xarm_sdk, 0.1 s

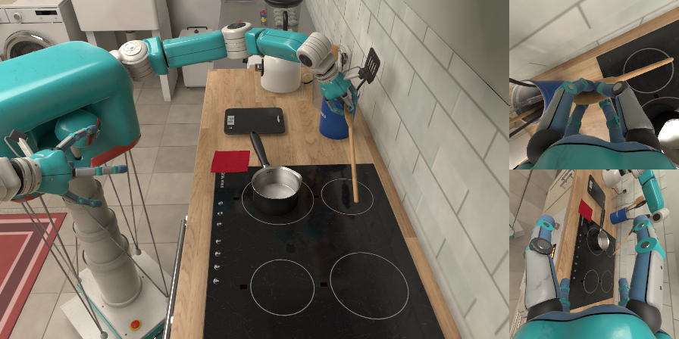R 442 -78 321, -18 85 -49, 91 33 25, 126, tips 0 -73 123, 72 0 123, 0 72 123, -72 0 123. L 600 595 213, 36 41 -84, 88 -45 16, 4, tips 0 7 122, 9 0 122, 0 -9 122, -9 0 123. Camera 1067 -279 801, -53 55 -65, 73 69 -1
right.set_servo_cartesian([441.9, -78.0, 320.6, 153.2, -56.7, 132.8])
right.set_gripper_position(850)
right.move_thumb(0.0, -72.5, 123.2)
right.move_index(72.4, 0.0, 123.3)
right.move_middle(0.0, 72.4, 123.3)
right.move_ring(-72.4, 0.0, 123.3)
left.set_servo_cartesian([600.2, 595.4, 212.8, 169.2, -31.5, 68.8])
left.set_gripper_position(24)
left.move_thumb(0.0, 7.5, 122.2)
left.move_index(8.8, 0.0, 122.2)
left.move_middle(0.0, -9.4, 122.4)
left.move_ring(-9.0, 0.0, 122.9)

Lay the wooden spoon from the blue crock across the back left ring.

right.set_servo_cartesian([442.0, -78.0, 320.5, 153.2, -56.6, 132.8])
left.set_servo_cartesian([601.4, 587.4, 177.0, 162.0, -26.0, 75.0])
left.set_gripper_position(0)
left.move_thumb(0.0, -17.0, 103.6)
left.move_index(-23.5, 0.0, 92.9)
left.move_middle(0.0, 24.5, 92.4)
left.move_ring(25.8, 0.0, 91.7)
